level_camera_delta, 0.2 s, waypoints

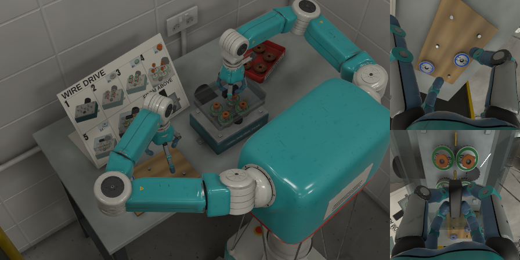R 104 1261 1099, 0 100 0, -14 0 -99, 21, tips 0 -16 121, 19 0 122, 0 18 122, -18 0 122. L -119 1304 894, -1 100 1, 93 0 37, 60, tips 0 36 123, 90 0 114, 0 -37 123, -96 0 109. Base. Camera 1453, -1 80 60, 100 1 0

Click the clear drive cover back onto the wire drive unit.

R500520501500500500485t500536468i453500444m500455441r546500444 L500500500t500500499i504500496m500500500r500500500
